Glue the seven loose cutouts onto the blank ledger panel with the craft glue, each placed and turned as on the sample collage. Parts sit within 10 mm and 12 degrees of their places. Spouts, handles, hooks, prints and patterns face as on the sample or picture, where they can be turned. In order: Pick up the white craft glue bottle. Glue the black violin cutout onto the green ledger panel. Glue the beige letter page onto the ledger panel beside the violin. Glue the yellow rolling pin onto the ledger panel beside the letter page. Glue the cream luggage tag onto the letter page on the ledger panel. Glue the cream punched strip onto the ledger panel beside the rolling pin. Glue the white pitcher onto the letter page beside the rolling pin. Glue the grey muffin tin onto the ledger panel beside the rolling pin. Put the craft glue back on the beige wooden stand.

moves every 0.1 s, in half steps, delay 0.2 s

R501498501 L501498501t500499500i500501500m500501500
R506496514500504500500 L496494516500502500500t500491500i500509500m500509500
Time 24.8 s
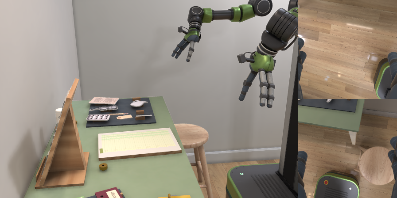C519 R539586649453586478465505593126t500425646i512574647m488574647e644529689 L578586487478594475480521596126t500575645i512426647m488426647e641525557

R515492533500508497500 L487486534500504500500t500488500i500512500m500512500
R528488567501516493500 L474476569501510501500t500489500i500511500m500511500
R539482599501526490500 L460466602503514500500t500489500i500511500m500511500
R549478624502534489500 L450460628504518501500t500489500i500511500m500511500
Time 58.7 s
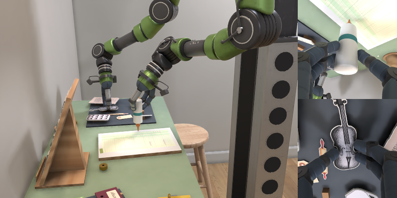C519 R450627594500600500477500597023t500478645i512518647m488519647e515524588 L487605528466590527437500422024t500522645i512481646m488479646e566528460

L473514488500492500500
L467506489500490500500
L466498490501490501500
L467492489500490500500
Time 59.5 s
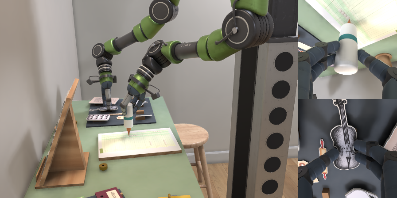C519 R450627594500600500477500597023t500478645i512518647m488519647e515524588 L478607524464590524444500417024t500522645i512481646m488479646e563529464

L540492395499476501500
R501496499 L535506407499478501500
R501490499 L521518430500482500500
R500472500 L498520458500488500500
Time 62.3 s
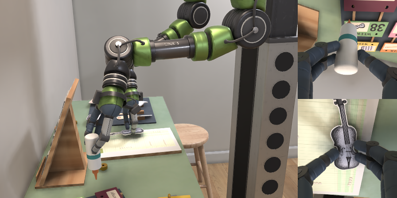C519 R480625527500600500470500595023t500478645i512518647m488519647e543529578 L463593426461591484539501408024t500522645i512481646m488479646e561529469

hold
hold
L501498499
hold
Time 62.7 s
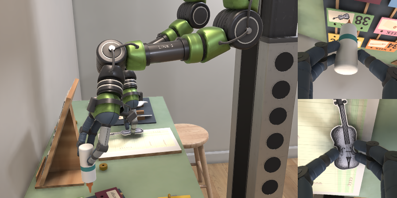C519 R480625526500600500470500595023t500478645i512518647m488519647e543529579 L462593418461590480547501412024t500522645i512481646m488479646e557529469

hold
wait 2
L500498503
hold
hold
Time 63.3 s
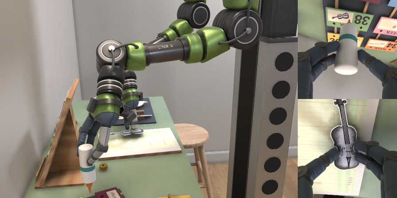C519 R480625527500600500470500595023t500478645i512518647m488519647e543529578 L462593418461590480547500412024t500522645i512481646m488479646e557529468

hold
R501508501
R501518501
R501520501
R501516501
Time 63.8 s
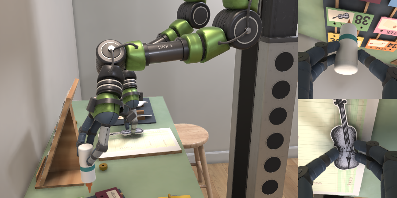C519 R480625527500600500470500595023t500478645i512518647m488519647e543529578 L462593418461590480547500412024t500522645i512481646m488479646e557529468

R501510501
hold
hold
hold
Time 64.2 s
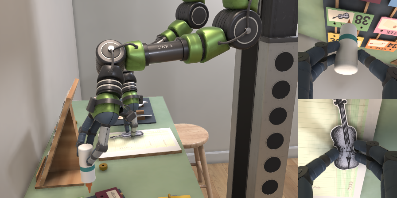C519 R480628527500600500470500595023t500478645i512518647m488519647e542529578 L462593418461590480547500412024t500522645i512481646m488479646e557529468

R501498501t500516494i500488496m500487496
R501496501t500506498i500499499m500498499
R501494501t500485501i500519501m500518501
R501488501t500470501i500529501m500532500
R503468503t500468500i500532500m500532499
R499452510500502503500
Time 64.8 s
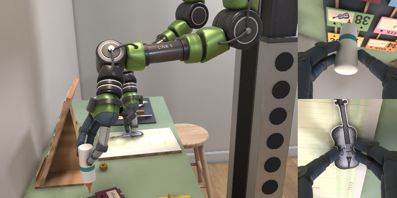C519 R480628527500600500470500595035t500473646i512526647m488526648e542529578 L462594418461590480547500412024t500522645i512481646m488479646e557529468

R487440540496506510500m500509499
R472438578494512519500
R461448613491516527500
R453456633490520532500
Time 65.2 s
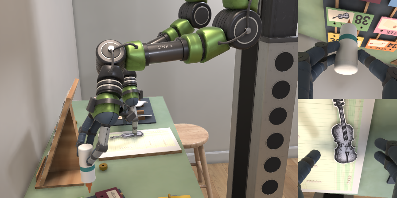C519 R480622528498600499471500596087t500447645i512551647m488552647e546529580 L462594418461590480547500412024t500522645i512481646m488479646e557529468

R449468644493522529500
R446476649495522526500
R445484651501522520500
R442490651505522513500
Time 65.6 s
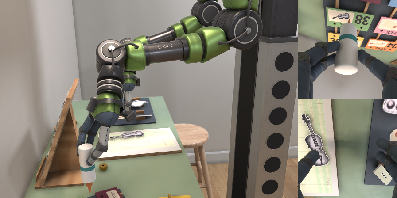C519 R472614548483598494480502598089t500446645i512552647m488553647e557528580 L462593418461590480547500412024t500522645i512481646m488479646e557529468

R439494651507522507500
R441498652509524502500
R441502652507524495500
R439502654504524490500
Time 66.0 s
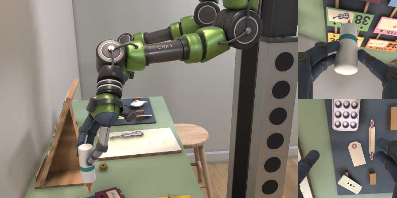C519 R461612575474597498494500600089t500446645i512552647m488553647e552529576 L462594418461590480547500412024t500522645i512481646m488479646e557529468

R438504655501522479500
R438506652497522470500
R441510647494520465500
R446518632494520465500
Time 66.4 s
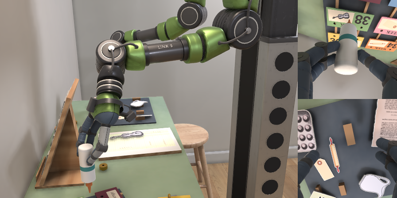C519 R453613596479598502505499600089t500446645i512552647m488553647e540529580 L462593418461590480547500412024t500522645i512481646m488479646e557529468

R463528596498514473500
R479536555498508485500
R495530523
hold
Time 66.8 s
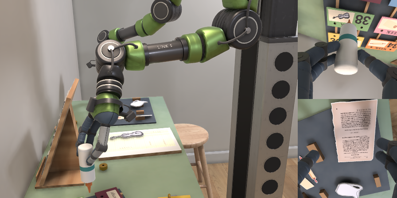C519 R443617619498600500516500599089t500446645i512552647m488553647e512522597 L461593418461590480547500412024t500522645i512481646m488479646e557529468

hold
R501500499
hold
hold
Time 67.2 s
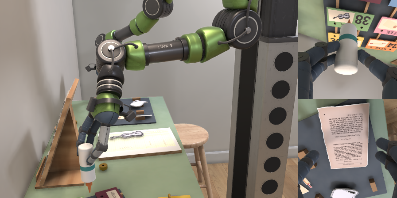C519 R443620621500600500517500599089t500446645i512552647m488553647e509520599 L462593418461590480547500412024t500522645i512481646m488479646e557529469

R499514499
R499530499
R500538497
R500536497
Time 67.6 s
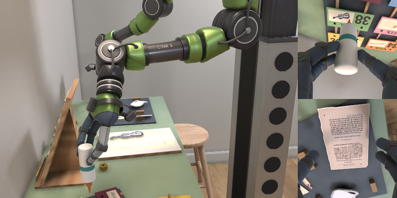C519 R442621621500600500517500599089t500446645i512552647m488553647e507519600 L462593418461590480547500412024t500522645i512481646m488479646e557529468

R501524499
hold
hold
hold
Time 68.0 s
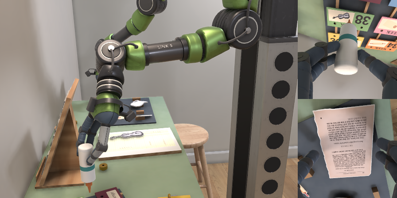C519 R442627621500600500517500599089t500446645i512552647m488553647e503516603 L462593418461590480547500412024t500522645i512481646m488479646e557529468

hold
hold
Rt500506500i500495500m500496500
hold
Rt500506500m500496500
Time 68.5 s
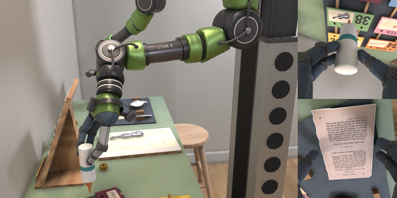C519 R442627621500600500517500599089t500446645i512552647m488553647e502516603 L462593418461590480547500412024t500522645i512481646m488479646e557529468

Rt500506500i500495500m500495500
Rt500506500i500495500
Rt500501500m500495500
Ri500501500m500495500
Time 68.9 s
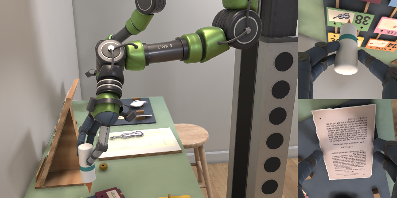C519 R442627621500600500517500599077t500453645i512547647m488548647e502516603 L462593418461590480547500412024t500522645i512481646m488479646e557529468

Rt500503500i500498500m500498500
Rt500508500i500496500m500497500
hold
Rt500507500i500495500m500496500
Rt500506500i500494500m500495500
Rt500506500i500493500m500494500
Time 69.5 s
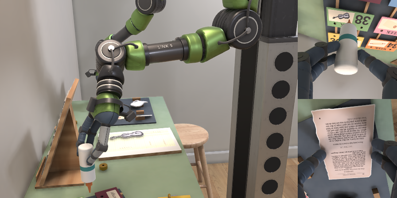C519 R442627621500600500517500599068t500459645i512544647m488545647e502516603 L462593418461590480547500412024t500522645i512481646m488479646e557529468

Rt500507500m500494500
Rt500508499i500493499m500494499
Rt500508499m500495500
Rt500509499i500493500m500494500
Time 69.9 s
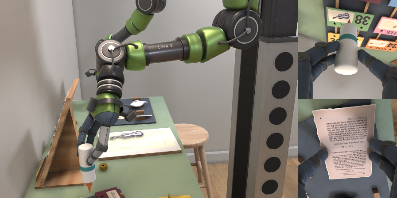C519 R442627620500600500517500599064t500461645i512542646m488542646e502516603 L462593418461590480547500412024t500522645i512481646m488479646e557529468

R503498500500500500500t500510499i500492500m500493500
R503492500
R503472500t500512498i500491499m500491499
R503450497500498500500
R509434478502484504500t500513498i500489499m500490499
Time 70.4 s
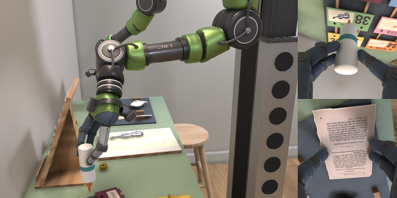C519 R442626621500600500517500599064t500461645i512542647m488542647e504517602 L462593418461590480547500412024t500522645i512481646m488479646e557529468

R515428457502466510500t500514498i500488499m500489499
R524442433505444515500t500515498i500487499m500488499
R531460414506430520500
R533478402509420519500
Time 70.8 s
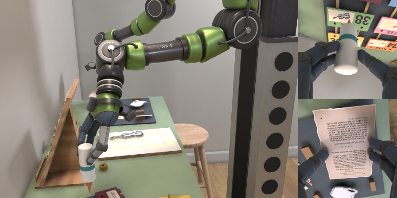C519 R443617617497600501506500600064t500461645i512542647m488542647e512522596 L462593418461590479547500412024t500522645i512481646m488479646e557529469

R534484398511416521500
R533488397512414519500
R536490397513414518500
R534492395515414516500
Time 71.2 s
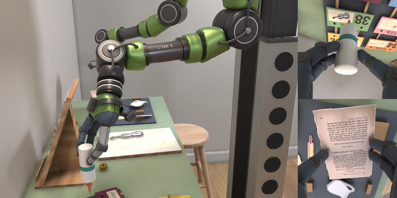C519 R448613600483599502458491590064t500461645i512542647m488542647e526527585 L462593418461590479547500412024t500522645i512481646m488479646e557529468

R534492395516414512500
R534494395516414509500
R533494397516414506500
R533496397514414505500
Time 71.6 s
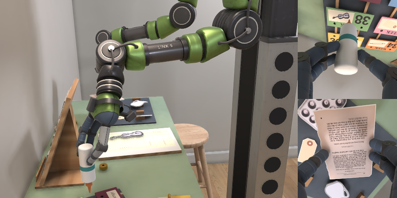C519 R453611582475597501422479559064t500461645i512542647m488542647e535529579 L462593418461590480547500412024t500522645i512481646m488479646e557529468

R533498397514412502500
R533498397514412502500
R533500397514414502500
R533500397513414501500
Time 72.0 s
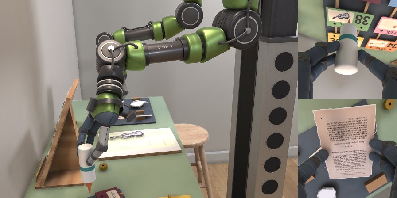C519 R458611565473596497404474514064t500461645i512542647m488542647e539529578 L462593418461590480547500412024t500522645i512481646m488479646e557529468

R533500397513414501500
R531500398513414501500
R533502397516414501500
R531504395517414499500
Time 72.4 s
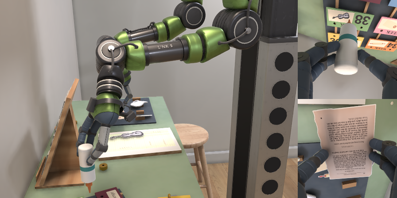C519 R463611549475597492410474466064t500461645i512542647m488542647e539529577 L462593418461590480547500412024t500522645i512481646m488479646e557529468

R531506395518414498500
R530508397520414494500
R530508397519414491500
R530508397519414488500
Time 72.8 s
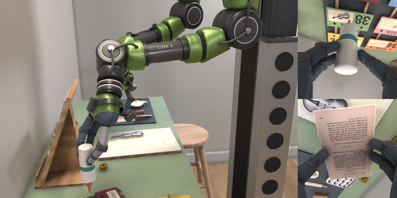C519 R468612532481598491437481425064t500461645i512542647m488542647e534528572 L462593418461590480547500412024t500522645i512481646m488479646e557529468

R530510397519414485500
R529512398518416484500
R529516404516418485500
R525530417512430487500
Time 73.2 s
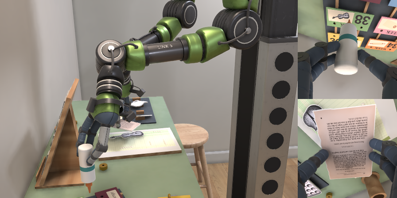C519 R472614517490599495473492404064t500461645i512542647m488542647e529527564 L462593418461590480547500412024t500522645i512481646m488479646e557529468

R519546436508444488500
R513554460505464491500
R509554481
R504538496
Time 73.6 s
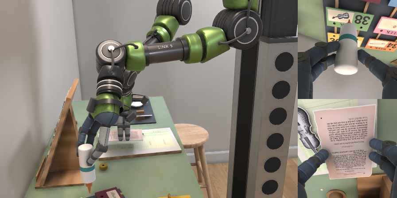C519 R476620504499600500510500401064t500461645i512542647m488542647e522522550 L462594418461590480547500412024t500522645i512481646m488479646e557529468

R503520503
hold
hold
hold
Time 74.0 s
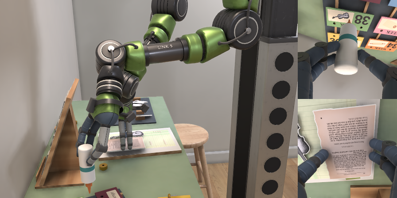C519 R476626502500600501515501401064t500461645i512542647m488542647e518518542 L462594418461590480547500412024t500522645i512481646m488479646e557529468

hold
hold
hold
R500498503
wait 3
R504506504
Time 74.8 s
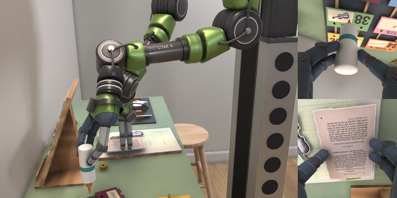C519 R476626502500600501515501401064t500461645i512542647m488542647e518518542 L462594418461590480547500412024t500522645i512481646m488479646e557529468

R504512504
R504514504
R502512504
R502508504
hold
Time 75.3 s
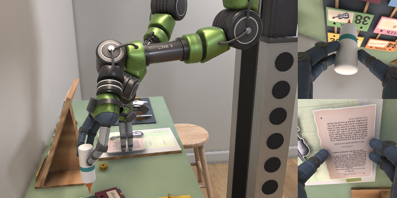C519 R476627503500600501515501401064t500461645i512542647m488542647e517517540 L462594418461590480547500412024t500522645i512481646m488479646e557529468

hold
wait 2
Rt500513498i500489499m500489499
R501496501t500504500i500496500m500496500
R501492501t500493500i500503500m500503500
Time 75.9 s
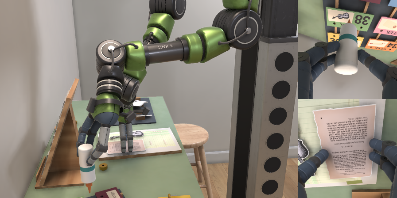C519 R476629503500600501515501401064t500461645i512542647m488542647e516516539 L462594418461590480547500412024t500522645i512481646m488479646e557529468

R501488501t500489500i500506500m500506500
R501474501t500488500i500507500m500507500
R501464501t500494500
R503468503i500502500m500502500
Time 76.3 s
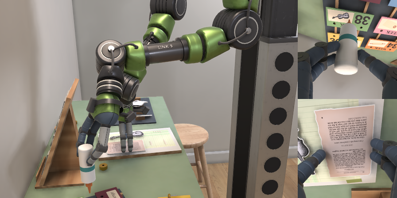C519 R476627503500600501515501401074t500454645i512545647m488545647e517517540 L462594418461590480547500412024t500522645i512481646m488479646e557529468

hold
R502490504
hold
hold
